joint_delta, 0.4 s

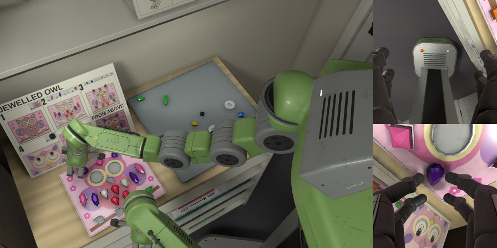R joints 4 37 9 48 151 99 52, 684 -239 39, 20 1 -98, -5 100 0, 29, tips 18 -23 147, 18 23 147, -18 21 146, -18 -21 146. L joints -32 -34 88 57 124 142 -114, 389 6 135, 0 0 -100, 0 -100 0, 126, tips 18 74 147, 18 -74 147, -18 -74 147, -18 74 147. Torso joints 741. Base. Camera 291 284 1224, 2 -54 -84, -99 -11 5

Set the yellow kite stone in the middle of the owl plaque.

R528414569583458608415501i500500500m500500500r500500500 L499500500500500500500500 B500500500
